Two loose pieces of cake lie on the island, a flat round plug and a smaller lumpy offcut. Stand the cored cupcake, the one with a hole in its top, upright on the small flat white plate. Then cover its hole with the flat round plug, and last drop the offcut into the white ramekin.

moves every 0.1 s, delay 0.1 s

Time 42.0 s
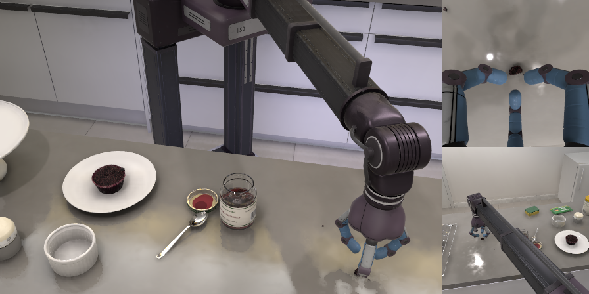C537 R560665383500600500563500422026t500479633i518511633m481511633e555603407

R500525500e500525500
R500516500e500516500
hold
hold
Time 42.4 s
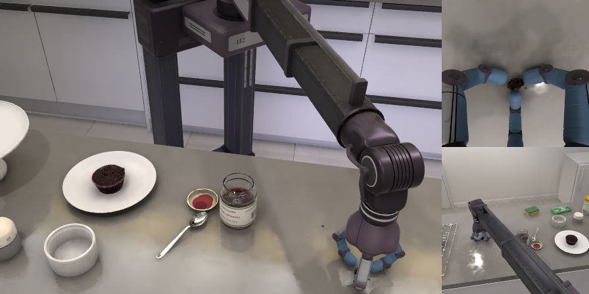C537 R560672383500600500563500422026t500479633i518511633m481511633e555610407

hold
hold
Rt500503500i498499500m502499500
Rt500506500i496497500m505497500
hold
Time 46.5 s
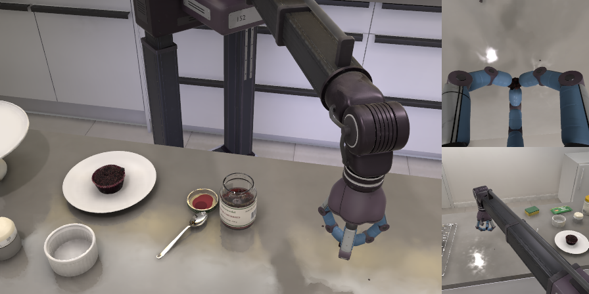C537 R545653383500600500563500422012t500486633i512507632m488507632e541592408

R436500505
R436500505
R436500504
R437500505
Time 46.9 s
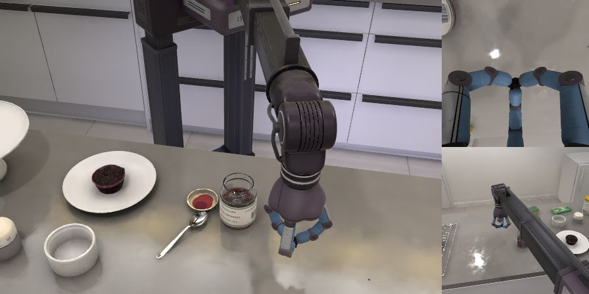C537 R522653385501600500563500422012t500486633i512507632m488507632e520592410

R437500505500500501500
R437500505
R436500504
R436500504
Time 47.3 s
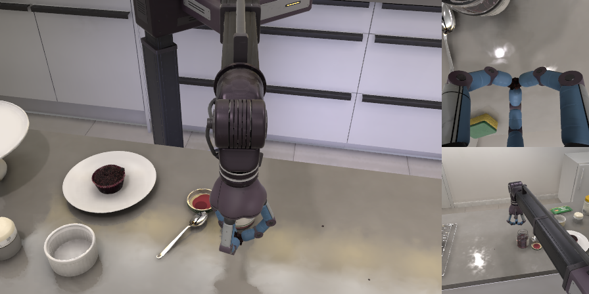C537 R498653386500600500563500423012t500486633i512507632m488507632e500592411

R436500505
R437500505
R437500505
R437500504
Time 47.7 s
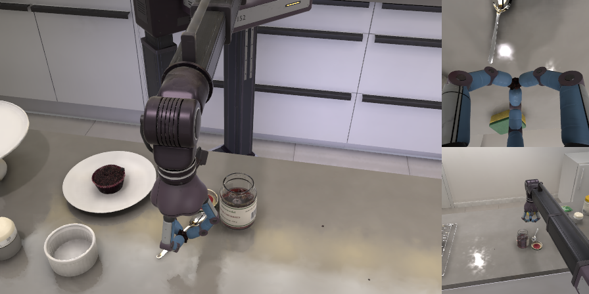C537 R475653387500600500563500422012t500486633i512507632m488507632e479592412

R437500505
R437500505
R437500505
R437500504
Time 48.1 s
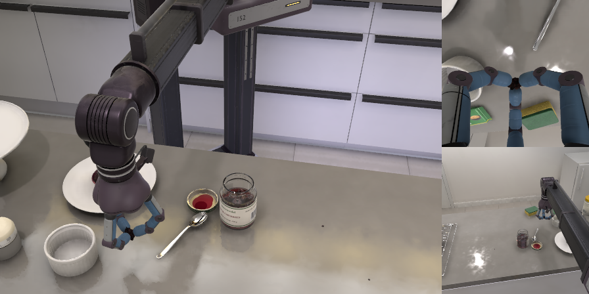C537 R451653388500600500563500422012t500486633i512507632m488507632e458592412

R438500504
R448500504
R460500503
R478500502
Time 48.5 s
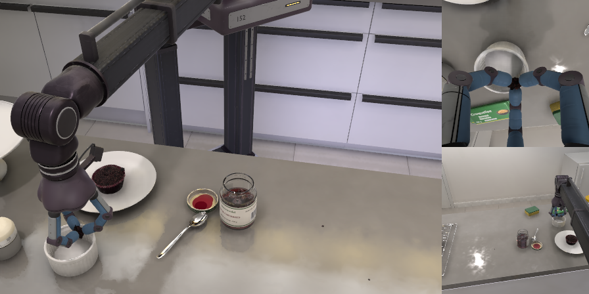C537 R431653389500600500563500422012t500486633i512507632m488507632e440592413

hold
hold
hold
hold
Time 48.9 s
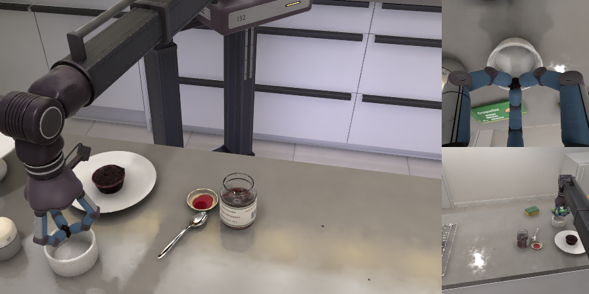C537 R429653390500600500563500423012t500486633i512507632m488507632e438592413

R500505500e500505500
R500512500e500512500
R500518500e499518500
R500517500e500517500
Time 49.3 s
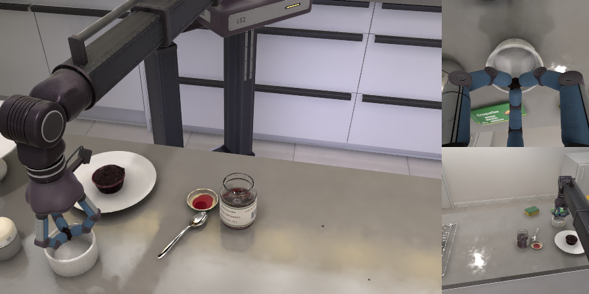C537 R429657390500600500563500422012t500486633i512507632m488507632e438595413

hold
hold
hold
hold
Rt500498500i502501500m498501500
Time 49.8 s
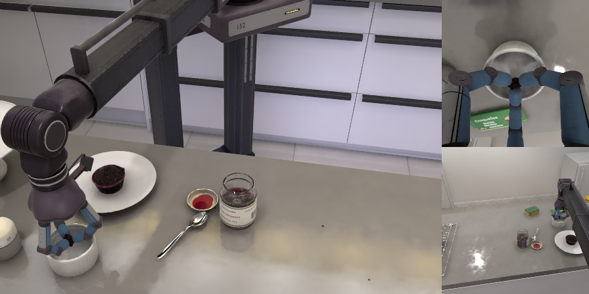C537 R429659390500600500563500422012t500486633i512507632m488507632e438598413

Rt500493500i506503501m494504501
Rt500490500i509505500m491505500
Rt500491500m492505500
Rt500495500i505503500
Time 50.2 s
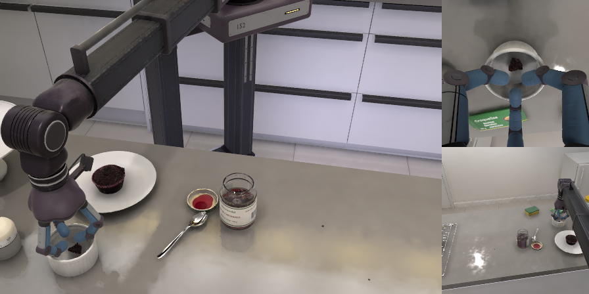C537 R429659390500600500563500422026t500478633i518510632m482510632e438598413

hold
hold
hold
hold
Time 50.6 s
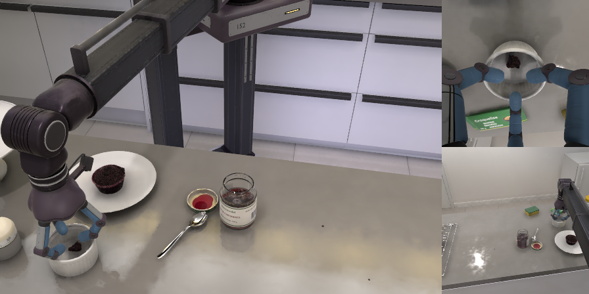C537 R429659390500600500563500422034t500475633i521512632m479513632e438598413

hold
R500496500e500496500
R500489500e500489500
R500479500e500481500
R500471500e500475500
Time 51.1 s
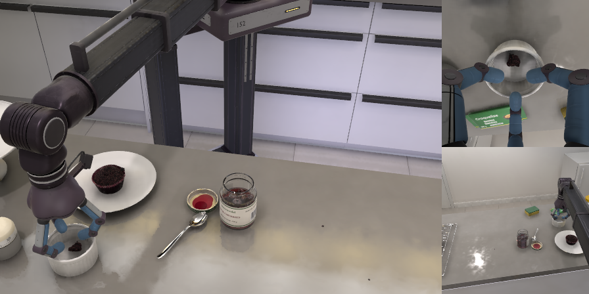C537 R429656390500600500563500422034t500475633i521512632m479513632e438595413

R501467500e500473500
R501466500e500474500
R500467500e500474500
R500467500e499474500
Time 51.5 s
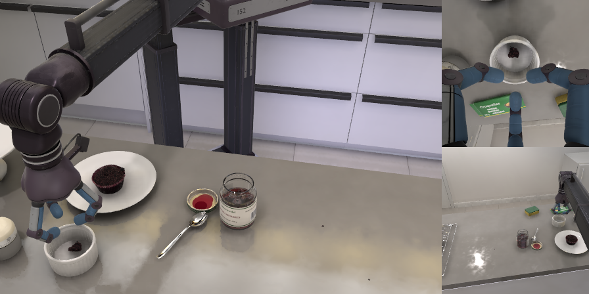C537 R429646390500600500563500422034t500475633i521512632m479513632e438584413

R500467500e499474500
R500469500e499474500
R500474500e499474500
R500483500e499483500
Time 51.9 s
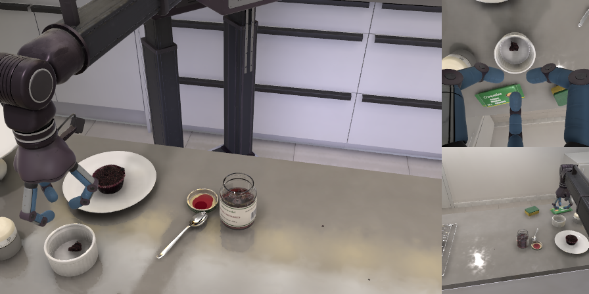C537 R429636390500600500563500422034t500475633i521512632m479513632e438574413

hold
hold
hold
hold
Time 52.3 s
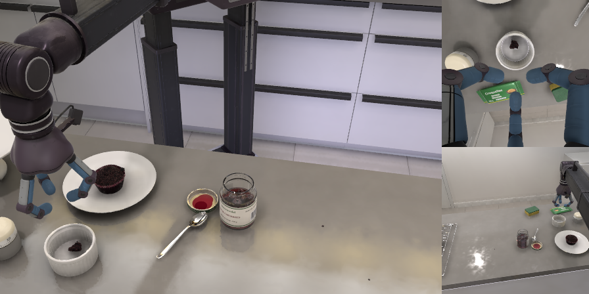C537 R429634390500600500563500422034t500475633i521512632m479513632e438573413

hold
hold
hold
hold
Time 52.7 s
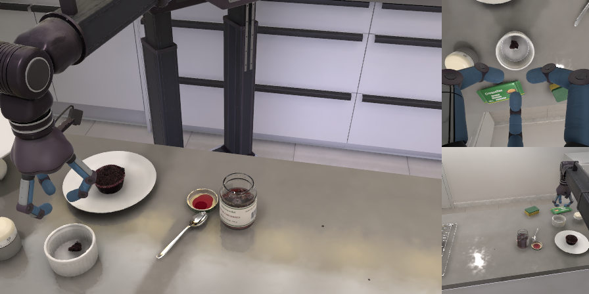C537 R429634390500600500563500422034t500475633i521512632m479513632e438573413

hold
hold
hold
hold
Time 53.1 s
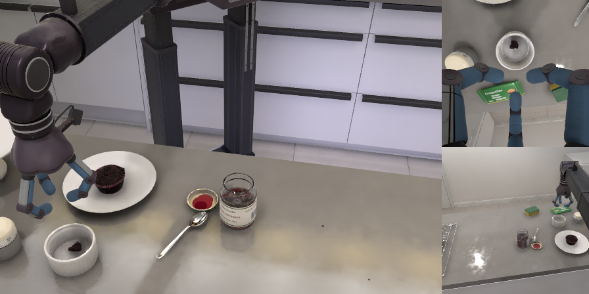C537 R429634390500600500563500422034t500475633i521512632m479513632e438573413

done
